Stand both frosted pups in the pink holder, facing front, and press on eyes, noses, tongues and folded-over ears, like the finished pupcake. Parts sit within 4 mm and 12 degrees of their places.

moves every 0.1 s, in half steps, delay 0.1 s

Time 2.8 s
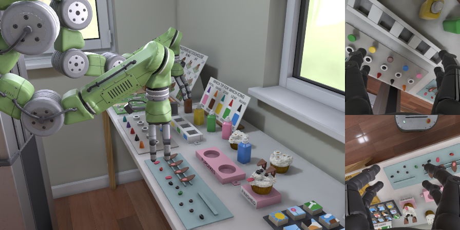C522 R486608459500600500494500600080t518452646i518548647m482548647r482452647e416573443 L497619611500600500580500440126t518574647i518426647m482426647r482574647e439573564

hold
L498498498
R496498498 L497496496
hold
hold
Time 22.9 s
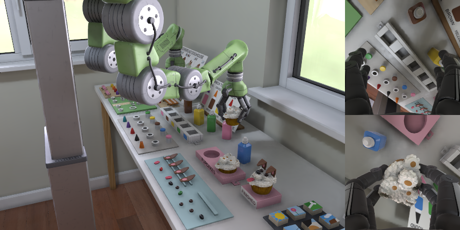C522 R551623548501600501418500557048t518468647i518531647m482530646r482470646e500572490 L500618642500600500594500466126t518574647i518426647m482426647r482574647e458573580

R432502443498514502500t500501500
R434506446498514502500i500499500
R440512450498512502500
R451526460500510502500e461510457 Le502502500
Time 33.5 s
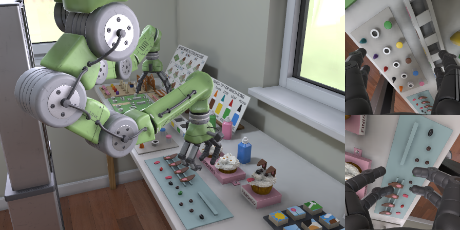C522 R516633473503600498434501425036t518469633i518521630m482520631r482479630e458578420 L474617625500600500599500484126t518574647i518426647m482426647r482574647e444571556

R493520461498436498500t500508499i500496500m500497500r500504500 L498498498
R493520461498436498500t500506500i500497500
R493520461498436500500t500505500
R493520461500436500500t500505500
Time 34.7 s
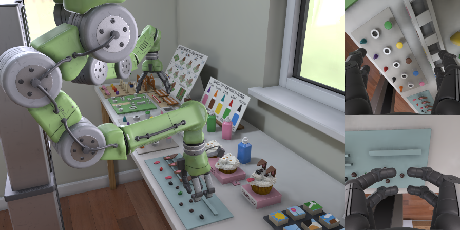C522 R513646456507600502535500406017t518483630i518516630m482516630r482484630e444578412 L474617625500600500599500484126t518574647i518426647m482426647r482574647e444571556

R498520498
R498518498
R498514498
R498510498
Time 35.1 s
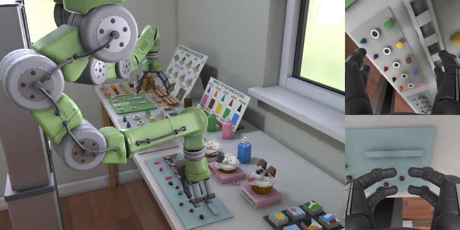C522 R513650455506600502535500406017t518484630i518517630m482517630r482483630e444580412 L474617625500600500599500484126t518574647i518426647m482426647r482574647e444571556

R500506498
hold
hold
hold
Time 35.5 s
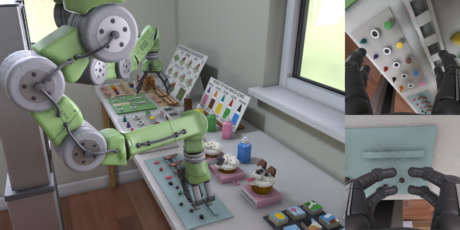C522 R513651455507600502535500406017t518484630i518517630m482517630r482483630e445580412 L474617625500600500599500484126t518574647i518426647m482426647r482574647e444571556

R498506500
R498514500
R498524500
R498528500
R498524500
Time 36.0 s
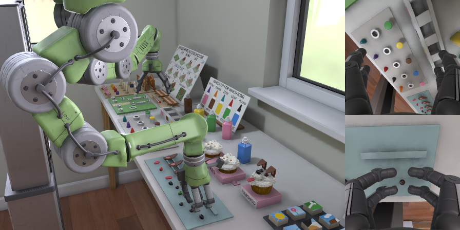C522 R513655456506600502535500406017t518484630i518517630m482517630r482483630e445582412 L474617625500600500599500484126t518574647i518426647m482426647r482574647e444571556

R498518500t500503500i500498500m500498500r500502500
R498512498t500505500i500495500m500496500r500504500
R499506496m500496500r500504500
Rt500504500i500495500m500496500r500505500
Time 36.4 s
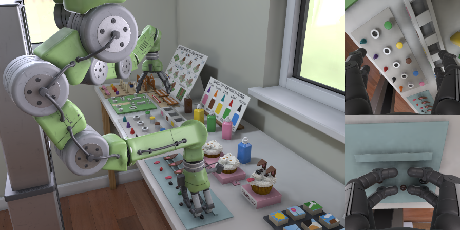C522 R512659456506600502535500406011t518487630i518514630m482514630r482486630e445583412 L474617625500600500599500484126t518574647i518426647m482426647r482574647e444571556

Rt500503500i500495500m500496500r500505500
Rt500503500i500495500m500498500r500502500
Rt500503500i500495500m500501500r500499500
Rt500503500i500495500
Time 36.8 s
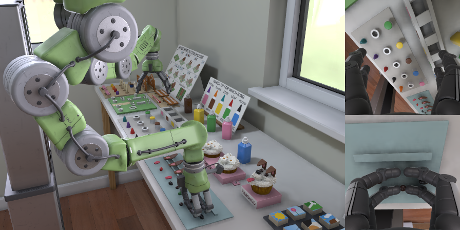C522 R513659456507600502535500406001t518491630i518508630m482512631r482488631e445583412 L474617625500600500599500484126t518574647i518426647m482426647r482574647e444571556

Rt500504500
Rt500500499i500499499m500498499r500502499
Rt500500498i500498497m500496498r500504498
Ri500497498
Rt500502499m500496499r500504499
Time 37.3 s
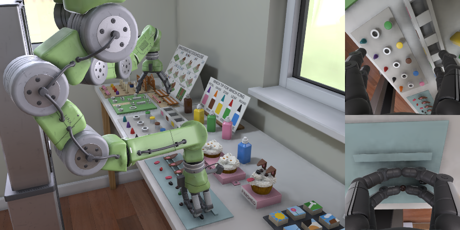C522 R513659456507600502535500406000t518492630i518506630m482512630r482488630e445583412 L474617625500600500599500484126t518574647i518426647m482426647r482574647e444571556

R498496498
R498490498e498508498 Le500498500
R500482500e498508498
R501468506500498500500
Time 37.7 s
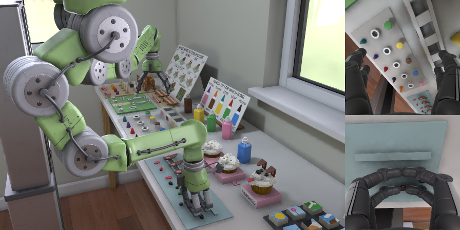C522 R513657456507600502535500406000t518493630i518506630m482512631r482489631e445584412 L474617625500600500599500484126t518574647i518426647m482426647r482574647e444570556

R504454517500496500500
R510446537500490500500
R515444558500486500500
R521444577500482500500
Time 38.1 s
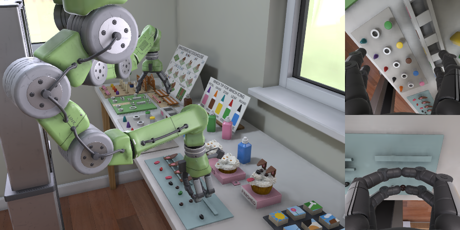C522 R515646464507600503541500409000t518493630i518506630m482512631r482489631e450582414 L474617625500600500599500484126t518574647i518426647m482426647r482574647e444570556

R525446592500478502500
R524458598502476502500
R524472598502476500500
R525486596502476500500
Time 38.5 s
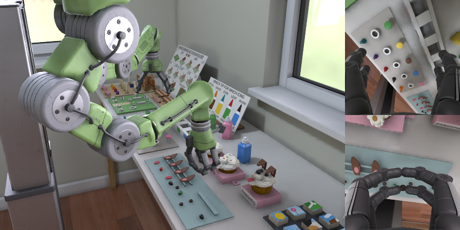C522 R520638485506600503556500417000t518493630i518506630m482512631r482489631e464581426 L474617625500600500599500483126t518574647i518426647m482426647r482574647e444570555

R527492596502476500500
R527498596502476500500
R527500596502476498500
R525500596502478498500
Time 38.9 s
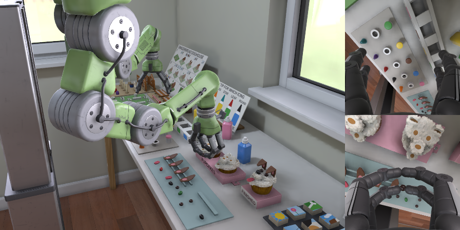C522 R526637507505600504570500429000t518493630i518506630m482512631r482489631e476579443 L474617625500600500599500484126t518574647i518426647m482426647r482574647e443570555

R525500596502478500500
R526500598502476500500
R527500596502476498500
R524500586504478499500
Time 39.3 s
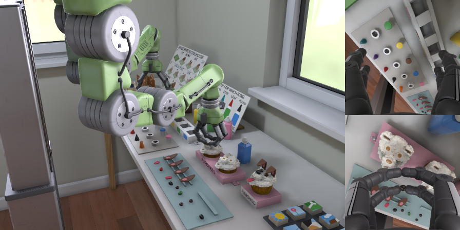C522 R531637528504600504581499442000t518493630i518506630m482512631r482489631e486573461 L474617625500600500599500484126t518574647i518426647m482426647r482574647e443570555

R519502573504482499500
R514502550502488498500
R509502527502492500500
R505504511
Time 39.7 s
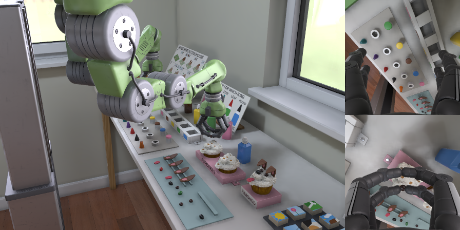C522 R534637541503600505587500450000t518493630i518506630m482512631r482489631e491568472 L474617625500600500599500483126t518574647i518426647m482426647r482574647e443570555

Re500524502
R499500496
Re499518496
hold
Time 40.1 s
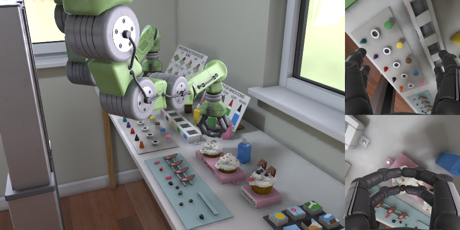C522 R535637541503600506587500451000t518493630i518506630m482512631r482489631e492570472 L474617625500600500599500484126t518574647i518426647m482426647r482574647e443570555

hold
R500504498e502492502
R500512496e502494502
R500520496502500498500
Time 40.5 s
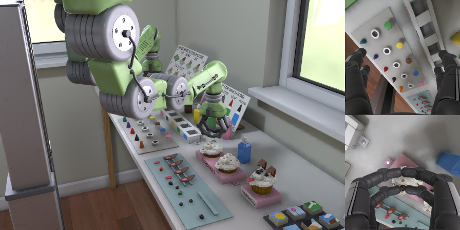C522 R535639541503600506587500451000t518493630i518506630m482512631r482489631e492570472 L474617625500600500599500484126t518574647i518426647m482426647r482574647e443570555

R500524496
R500520496
R500514498
R498508498t500499500i500501500m500498499r500501499
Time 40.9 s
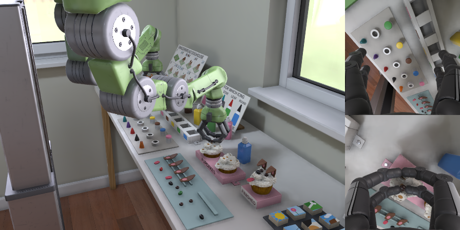C522 R535644541504600506587500451000t518493630i518506630m482512631r482489631e492572472 L474617625500600500599500484126t518574647i518426647m482426647r482574647e443570555

Rt500495500i500506500m500502499r500498499
Rt500492501i500510500m500504500r500496500
Rr500496500
Rt500496500r500496501
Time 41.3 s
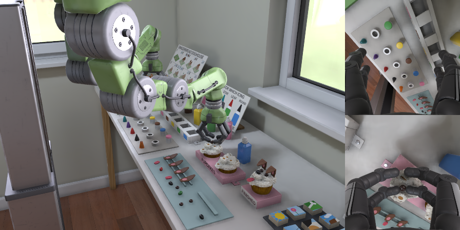C522 R535644541504600506587500451012t518486631i518514630m482515630r482486630e492572472 L474617625500600500599500484126t518574647i518426647m482426647r482574647e443570555

Rr500496501
hold
R498496498r500499500
R498490498r500501500
R500484498t500503500i500497500m500497500r500503500
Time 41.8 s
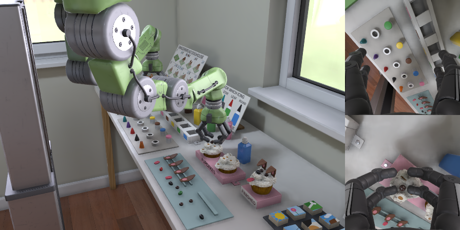C522 R535643541504600507587500451016t518484630i518516630m482516630r482483631e492572471 L474617625500600500599500484126t518574647i518426647m482426647r482574647e443570555

R500486498496500501500t500505500i500495500m500495500r500505500
R498492498493500505500r500505500
R498496498491500505500t500504500i500495500m500495500r500505500
R498496498491500505500t500503500i500495500m500495500r500505500
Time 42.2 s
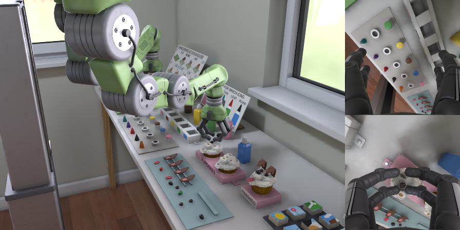C522 R535642541501600502587500451006t518489630i518511630m482511630r482488631e493569474 L474617625500600500599500484126t518574647i518426647m482426647r482574647e443570555

R498500498t500503500i500495500m500495500r500505500
R499504496t500503500i500495500m500495500r500505500
R499506496t500504500r500505500
R499506496t500504500
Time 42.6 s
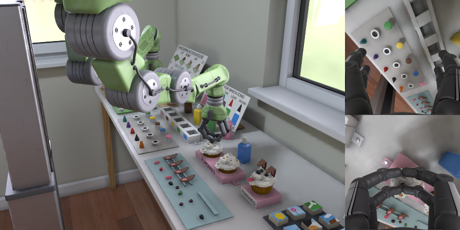C522 R535643541500600500587500451000t518493631i518506631m482506631r482493631e494568476 L474617625500600500599500484126t518574647i518426647m482426647r482574647e443570555

Rt500502499i500496498m500496498r500504498
Ri500495497m500495497r500505497
Rt500502498
Rm500495498
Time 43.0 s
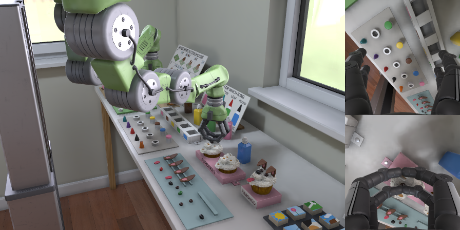C522 R535643541500600500587500451000t518493631i518505631m482506630r482494630e494568476 L474617625500600500599500484126t518574647i518426647m482426647r482574647e443570555

hold
R499494496t500502499i500496498r500504499
R497486494500502500500m500496499
R494480483500508500500m500496498r500504498
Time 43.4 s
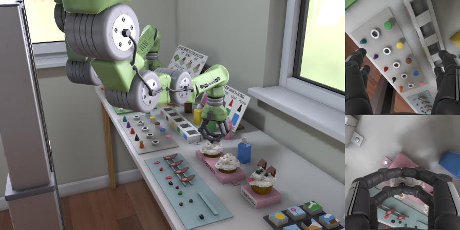C522 R535642541500600500587500450000t518493631i518505631m482506631r482493631e494568475 L474617625500600500599500484126t518574647i518426647m482426647r482574647e443570555

R486480464500518498500t500501499m500497498r500503498
R477488439502532498500t500498499i500500499m500500498r500500498
R470494420502542498500t500493499i500507499m500507499r500493499
R465498405500550500500t500491501i500511500m500511500r500490500
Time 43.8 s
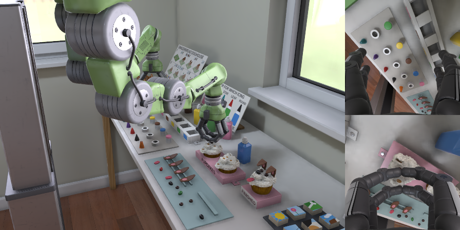C522 R531639529501600501574500433001t518490630i518507630m482507630r482492630e488574463 L474617625500600500599500484126t518574647i518426647m482426647r482574647e443570555

R464500401500554500500t500493501i500510501m500510501r500491501
R462502399500556498500
R462502399500556498500r500498500
R462500399498556500500i500501500
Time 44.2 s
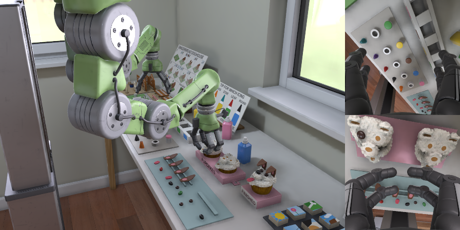C522 R523639508503600502541501409017t518483631i518516631m482517631r482483631e476582444 L474617625500600500599500484126t518574647i518426647m482426647r482574647e443570555

R462500399498556500500m500499500
R462502397498556498500m500499500
R462502397498556498500
R462502397498556498500
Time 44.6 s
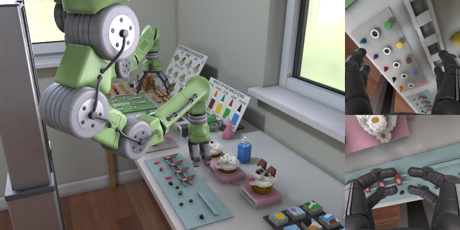C522 R515639487505600501501501400018t518483631i518517631m482516631r482483631e464585426 L474617625500600500599500484126t518574647i518426647m482426647r482574647e443570555

R462506399498556500500
R464520403498554500500
R467534411498548498500
R473546428498538500500
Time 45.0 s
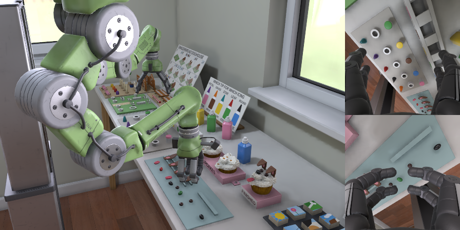C522 R508643466506600499463501407018t518483631i518517631m482516631r482483631e450586412 L474617625500600500599500484126t518574647i518426647m482426647r482574647e443570555

R480548449498526500500
R489540472498514500500
R495526489498506500500
R499512496
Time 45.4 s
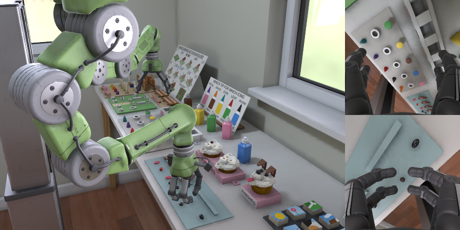C522 R505651459506600497451500413018t518483631i518517631m482516631r482483631e446588408 L474617625500600500599500484126t518574647i518426647m482426647r482574647e444570555

R498504498
hold
hold
R498506498
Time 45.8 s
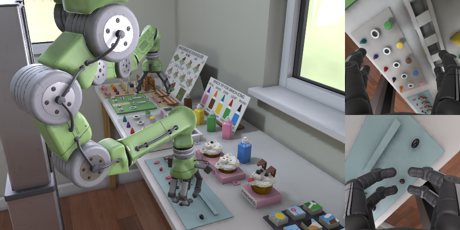C522 R505652459506600496451500413018t518483631i518517631m482516631r482483631e446588408 L474617625500600500599500484126t518574647i518426647m482426647r482574647e444570555

R496514500
R496522501500500498500
R498528502
R498526500
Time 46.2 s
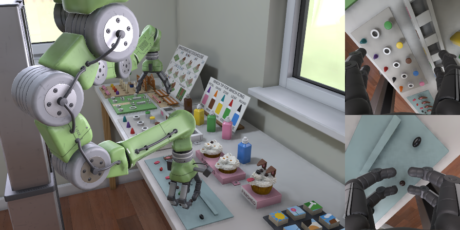C522 R505656460506600496451500413018t518483631i518517631m482516631r482483631e446589408 L474617625500600500599500484126t518574647i518426647m482426647r482574647e444570555

R498518498t500503500i500497500m500497500r500503500
R498510498t500505500i500495500m500495500r500505500
R498506498t500505500i500495500m500495500r500505500
Rt500504500i500495500m500495500r500505500
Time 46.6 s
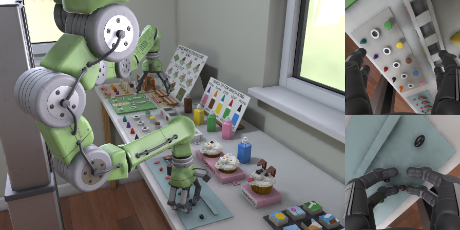C522 R505659460506600496451500413009t518488631i518513631m482512631r482487630e446590408 L474617625500600500599500484126t518574647i518426647m482426647r482574647e444570555

Rt500504500i500495500m500499500r500501500
Rt500504500i500495500m500501500r500499500
Rt500504500i500495500m500501500
Rt500504499i500496499
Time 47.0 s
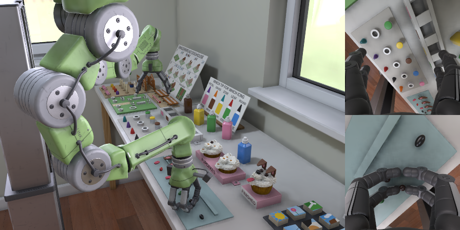C522 R505659460506600497451500413000t518493631i518507631m482512630r482487630e446590408 L474617625500600500599500484126t518574647i518426647m482426647r482574647e444570555

Rt500500499i500498499m500498500r500502500
Rt500500498i500497498m500497499r500503499
hold
Rt500502499i500496498m500496499r500504499
R500498496i500498499
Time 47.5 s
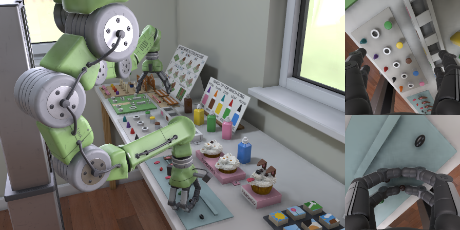C522 R505659460506600496451500413000t518492630i518505630m482511630r482488630e446590408 L474617625500600500599500484126t518574647i518426647m482426647r482574647e444570555

R500496498
R498490498
R500482500
R503468504
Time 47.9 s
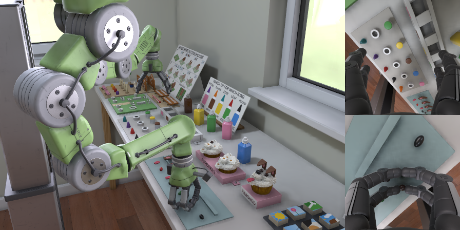C522 R505657460506600497451500413000t518493630i518506630m482511631r482488631e446589408 L474617625500600500599500484126t518574647i518426647m482426647r482574647e444570555

R506454515500498500500
R516446534500496500500
R528444554500496500500
R537442573500496500500
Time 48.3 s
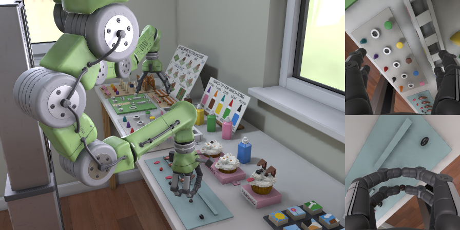C522 R508646467507600497452500412000t518493630i518506630m482511631r482488631e452588413 L474617625500600500599500484126t518574647i518426647m482426647r482574647e444570555

R544446586500494502500
R547458590500492502500
R545472592500492500500
R543484590502494498500
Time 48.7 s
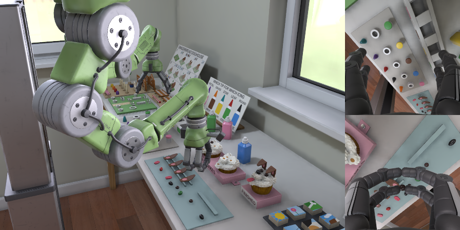C522 R518638487506600496457499410000t518493630i518506630m482511631r482488631e467586430 L474617625500600500599500483126t518574647i518426647m482426647r482574647e444570555

R545494590502494498500
R548498588502494500500
R545498590502492500500
R545500590502492498500
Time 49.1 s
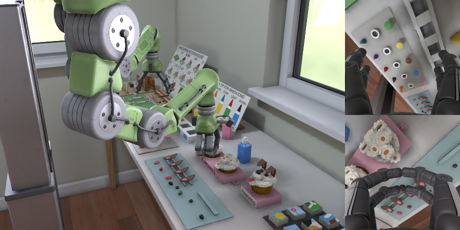C522 R528637507506600496462499408000t518493630i518506630m482511631r482488631e479583448 L474617625500600500599500484126t518574647i518426647m482426647r482574647e443570555

R546500588502494498500
R541500580504494499500
R534502569504494499500
R522504547
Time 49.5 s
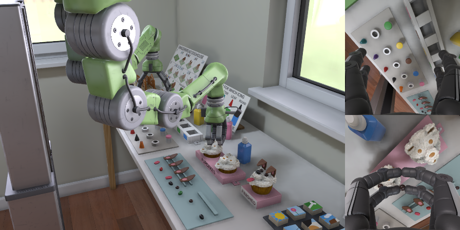C522 R537637525506600497466499406000t518493630i518506630m482511631r482488631e489577464 L474617625500600500599500484126t518574647i518426647m482426647r482574647e443570555

R513502526
R505502509
R502500500
hold
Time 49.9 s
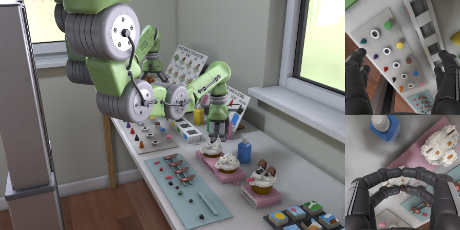C522 R539637529507600498466500406000t518493630i518506630m482511631r482488631e491575467 L474617625500600500599500484126t518574647i518426647m482426647r482574647e443570555

hold
R498506498
R498514498500498500500
R498520498
